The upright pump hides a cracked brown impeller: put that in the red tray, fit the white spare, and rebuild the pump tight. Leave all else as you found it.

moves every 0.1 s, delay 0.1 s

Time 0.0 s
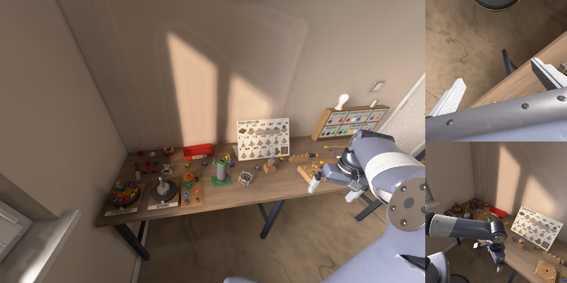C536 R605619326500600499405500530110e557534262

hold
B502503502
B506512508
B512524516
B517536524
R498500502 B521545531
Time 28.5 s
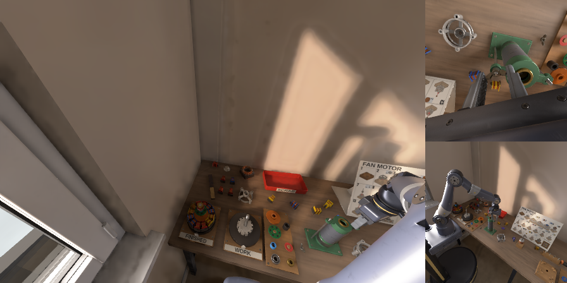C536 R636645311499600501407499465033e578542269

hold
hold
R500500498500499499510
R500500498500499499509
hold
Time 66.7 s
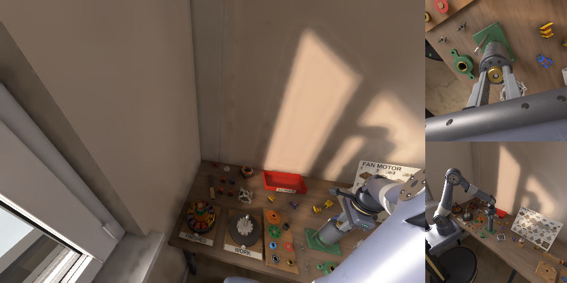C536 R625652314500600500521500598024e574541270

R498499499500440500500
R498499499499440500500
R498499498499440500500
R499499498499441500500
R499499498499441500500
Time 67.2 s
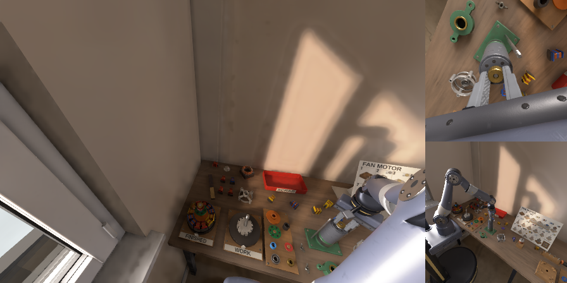C536 R625652314500600501421500562024e574541270

R499499498499441499500
R499499498499440499500
R499499498499441499500
R500499497499441499500
R500499498500441499500
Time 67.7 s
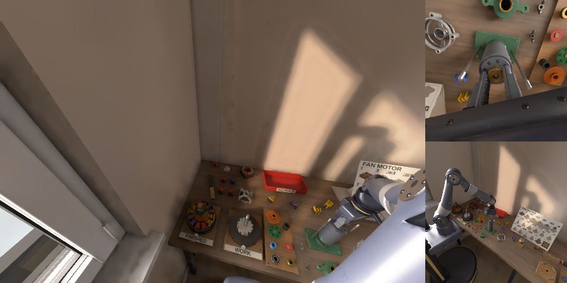C536 R625652314500600500410500457024e574541270

R500499498500441499500
R500499498500441499500
R500499498500441499500
R501498498500441499500
R501497498500445499500
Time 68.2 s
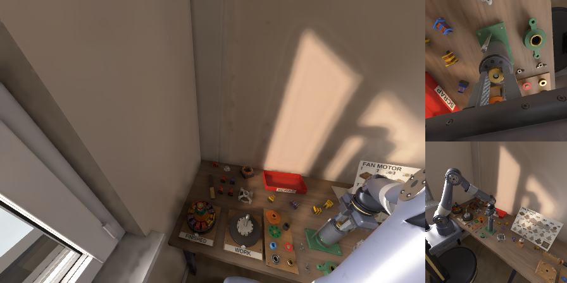C536 R625652314499600500497500400024e574541270

R501496499500465499500
R501496499500487499500
hold
hold
R500491499
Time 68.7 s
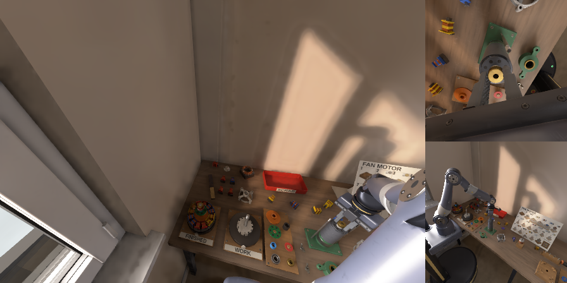C536 R625651314500600500539500408024e574541270

R499482500500501500500
R494476505500503500500
R487476513500506500500
R476485524500512500500
R468497534500517500500
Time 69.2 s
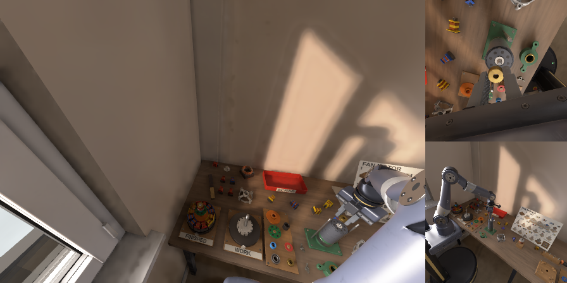C536 R621641318500600500532500405024e568538269

R464512539500518501500
R466526536501517501500
R475541526501513500500
R485553515501508500500
R494558507
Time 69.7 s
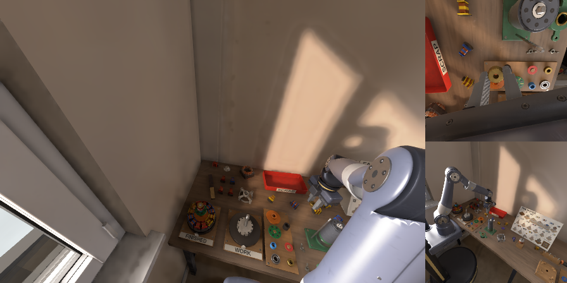C536 R606651334500600499506499400024e567542279

R498559502
R500558499500500500500
R500555498
R501543499
R500530499
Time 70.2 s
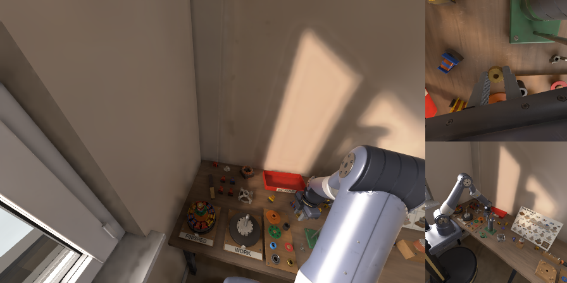C536 R604685336500600499503499400024e579557297

R500518499
R500510499
R500504500
hold
hold
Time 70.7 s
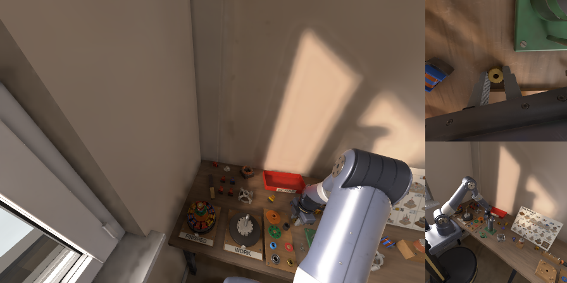C536 R604692336500600500503500400024e581561300

R500501499500500500511
hold
hold
hold
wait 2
R500491500
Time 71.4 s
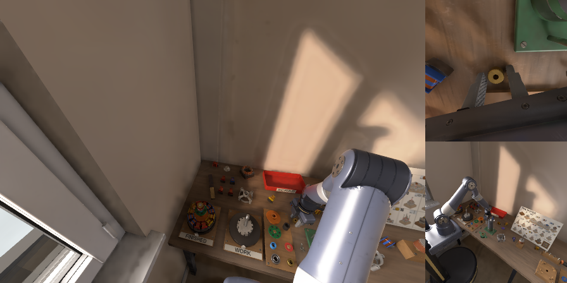C536 R604693336500600500503500400035e581561300

R500480500
R499465499
R499453499500500500535
R500446499
R500445498
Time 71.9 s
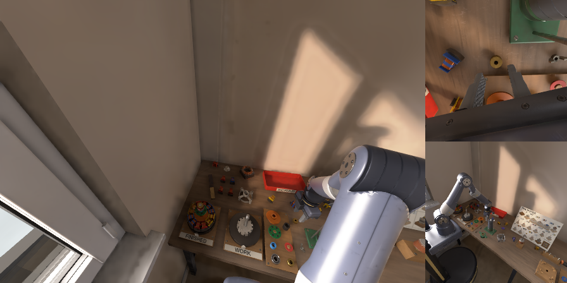C536 R604676336500600500503500400043e576553293

R502444496500503500500
R505445493500506500500
R511448488500512501500
R517454482500519501500
R522469476500524500500
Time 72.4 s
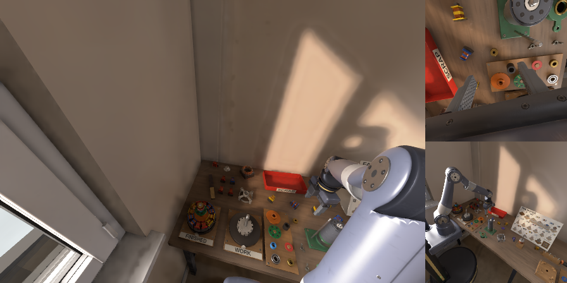C536 R609645331500600500485500401070e566540274

R525484473500527500500
R526494472499529500500
R525499473499528500500
R521502476500524500500
R517506480500520500500
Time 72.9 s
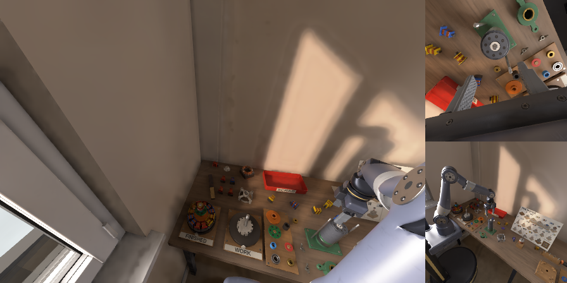C536 R621641319500600500442500418070e568538269

R512518487500513500500
R506531494500506500500
R502534498
R501529499
R500518499500500499500
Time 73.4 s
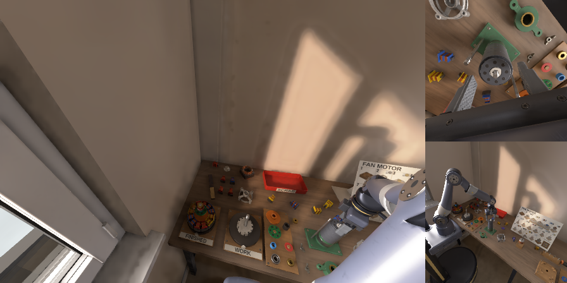C536 R625655314499600500429500429070e576542272

R500509499500500499460
R500503500500500500460
R499501500500500500460
R499500500500500500460
R500500500500500500490
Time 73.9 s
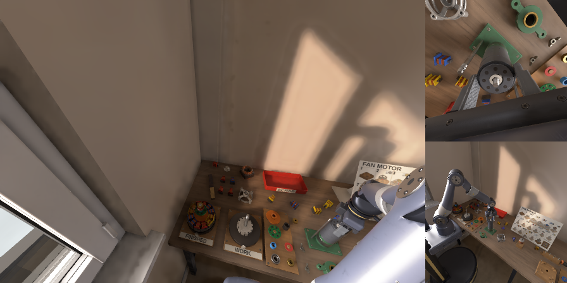C536 R625657314500600500429500429057e577542273

R500500500500500500490
R500500499500500500490
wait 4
R499490500
R499480500
R500470500
R500466499
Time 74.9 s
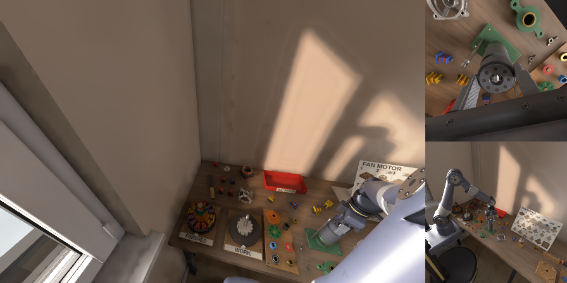C536 R625653314500600500429500429057e575541271

R500475500
R500488503500498500500
R499497511500494500500
R499500519500490500500
R499506528500485500500
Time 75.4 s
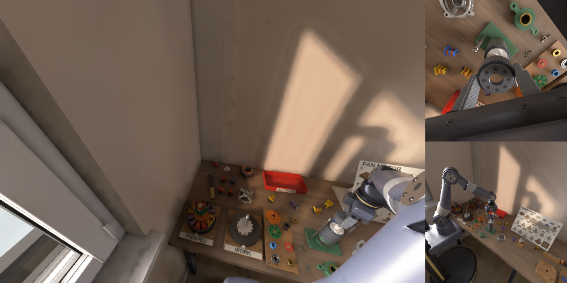C536 R625643317500600500434500425057e572540270

R499514534500481500500
R499530538501480500500
R499544537501480500500
R499554532500482500500
R499557526500486500500
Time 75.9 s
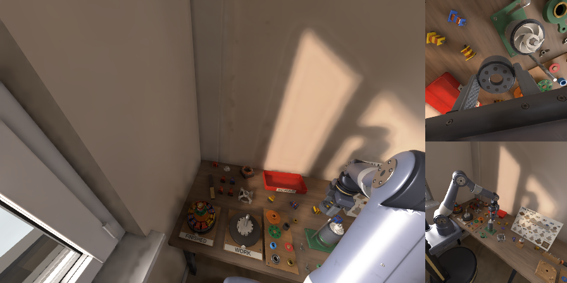C536 R624658336499600499464499407057e581551287

R499557516501491500500
R499556508501495499500
R500545502
R500531500
R500518499
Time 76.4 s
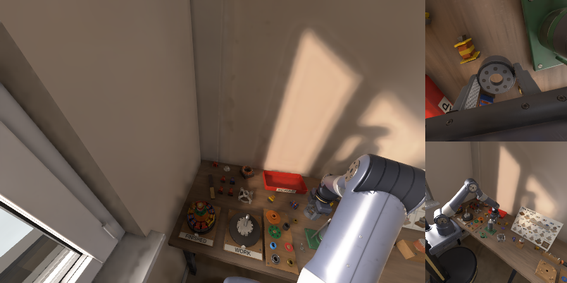C536 R624686342500600499475499403057e589565299

R499510499
R500504499
hold
hold
hold
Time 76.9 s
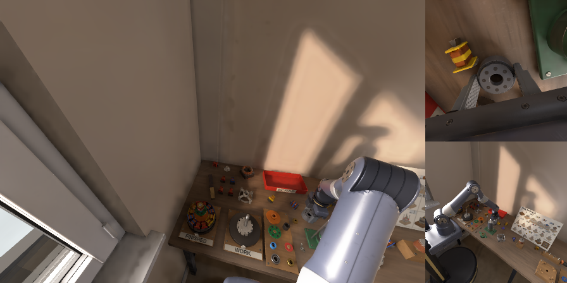C536 R624690342500600500475500403057e590567300

R499500499500500500513
hold
hold
hold
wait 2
R500491499
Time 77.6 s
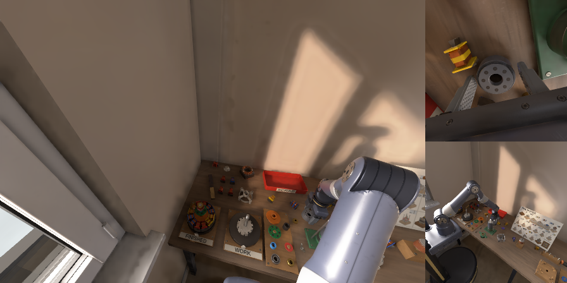C536 R624691342500600500475500403070e590567300

R500480499
R500464499
R500452499500500500460
R500445498500501500500
R500444494500503500500
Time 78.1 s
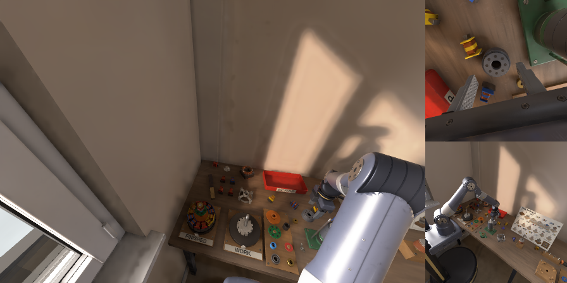C536 R624671342500600500474500403056e583556292

R500444483500508500500
R500447470500515501500
R501459456500522501500
R501474448500526500500
R501488452500524500500
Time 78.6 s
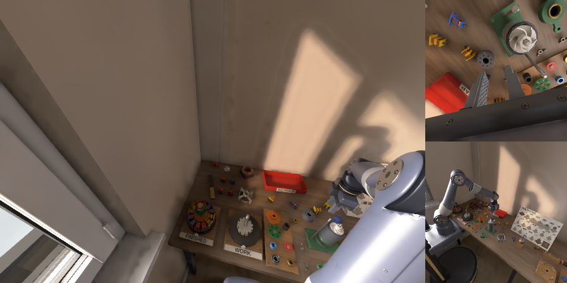C536 R625647324500600500446500416030e574542274

R501498463500518500500
R501507479499511500500
R501511491499505500500
R500508498
R500502499
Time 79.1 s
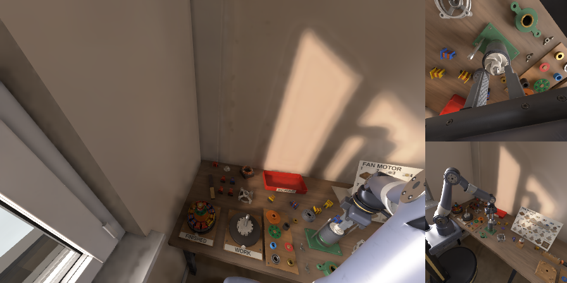C536 R625649314500600500431500428030e573540269

hold
hold
R500505500
R500511500
R500514500
R500513500
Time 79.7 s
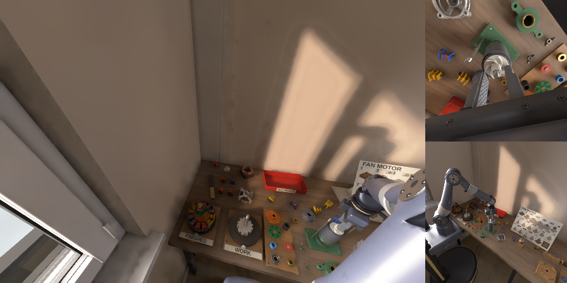C536 R625653314500600500431500427030e575541271

R500510500
R500506499500500500470
R500502499
hold
hold
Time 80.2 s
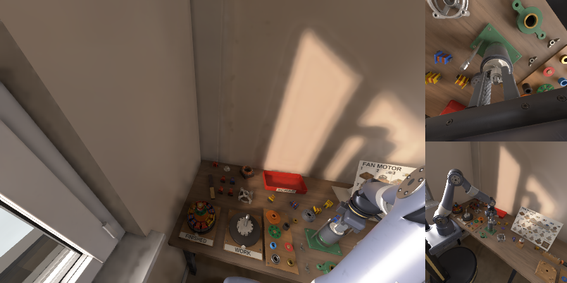C536 R625656314500600500431500427016e576542272

hold
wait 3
R500492500
R500482500
R499473499
R499469499
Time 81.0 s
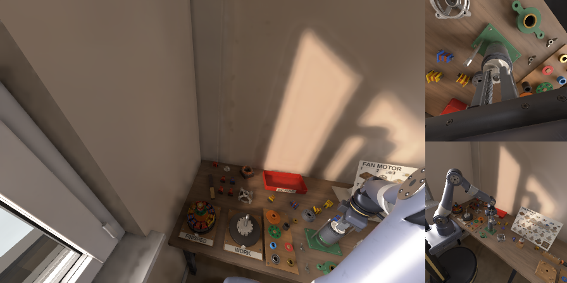C536 R625653314500600500431500427015e574541271

R501477496500499500500
R504489493500498500500
R508497486500496501500
R512501479500494500500
R515510472500492500500
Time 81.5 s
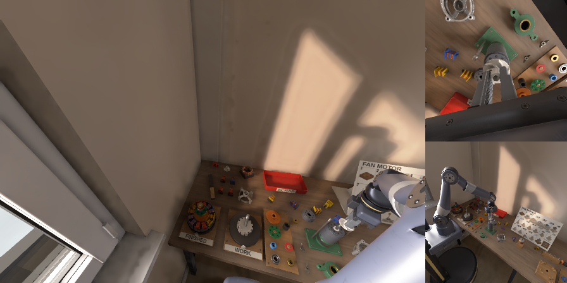C536 R628643310500600500435500424015e572539265

R517522469500491500500
R519537468500491500500
R519548468499491499500
R516553472499492499500
R512554477500493499500
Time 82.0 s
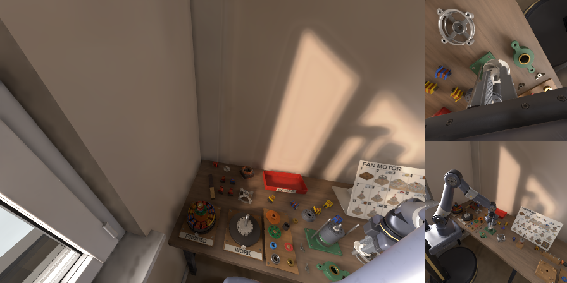C536 R637661293499600500448500415015e585544266

R508553485500496499500
R505550492500498500500
R502540497
R501527499
R499515500
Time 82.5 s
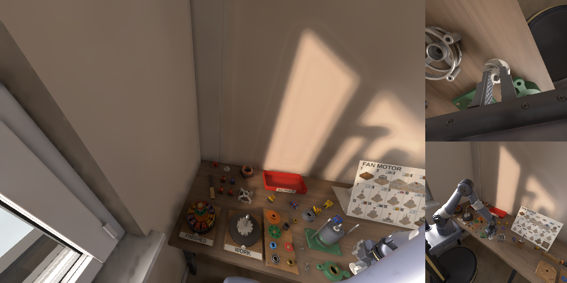C536 R640687287499600500453500412015e601556270

R499508500
R499504500
hold
hold
R500501500500500500515
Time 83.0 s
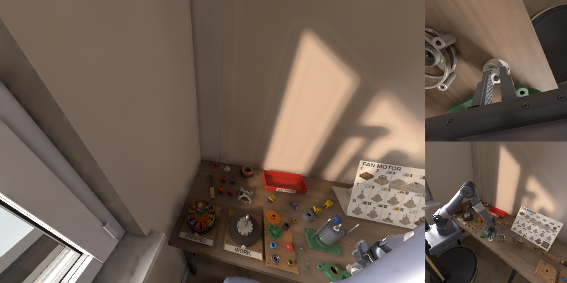C536 R640690288499600500453500412015e602558270

hold
hold
hold
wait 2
R499490499
R499479499
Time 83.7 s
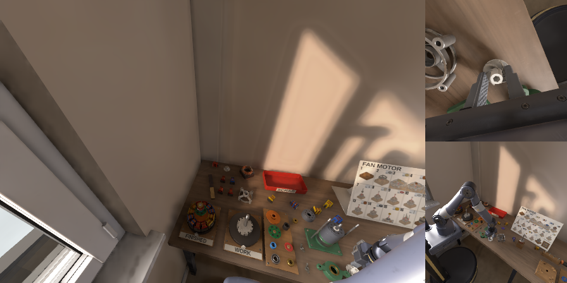C536 R640689287499600500453500412030e601557270

R499464499
R500452500500500500540
R500445500
R499443501
R495442506500502500500
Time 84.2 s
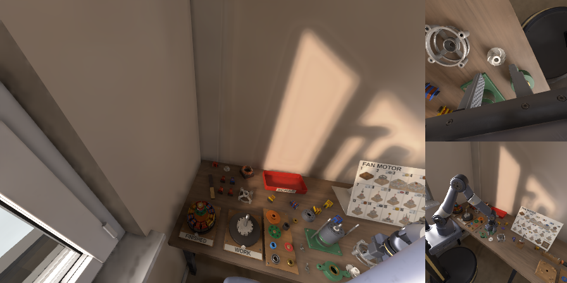C536 R640664288500600500453500412052e586544264

R491444514500506500500
R484452527500511500500
R477463539500515501500
R473478545500518501500
R475492544500517500500
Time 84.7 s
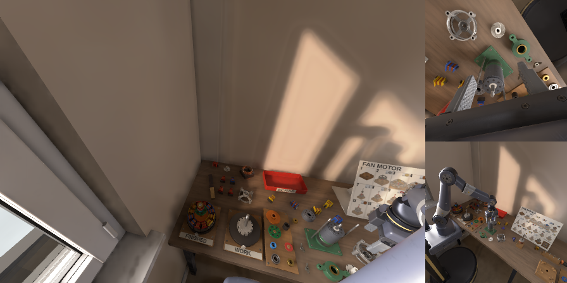C536 R632642301500600500437500422070e573538262

R481505534500513500500
R488516520501508501500
R495531509501504501500
R498543503
R500543500
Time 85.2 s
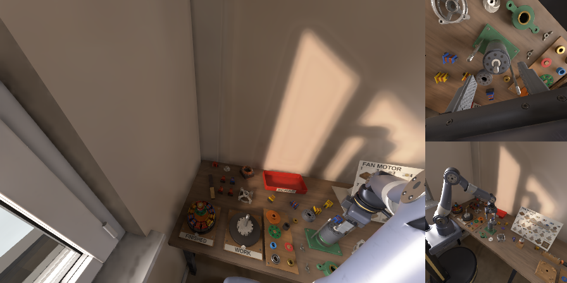C536 R625653314499600500425499434070e575541271

R500533499
R500520499
R500510499500500499460
R500503499500500499460
R500500499500500500460
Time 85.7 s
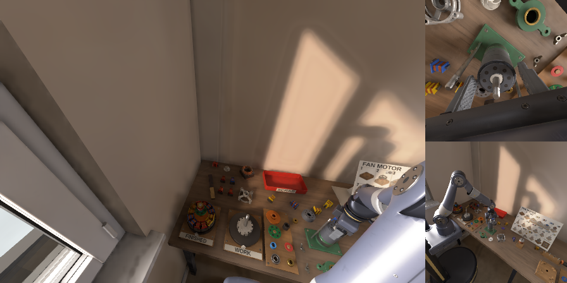C536 R625664314500600500425500434070e579545275

hold
hold
R499500500
R499500500500500500460
R500500500500500500460
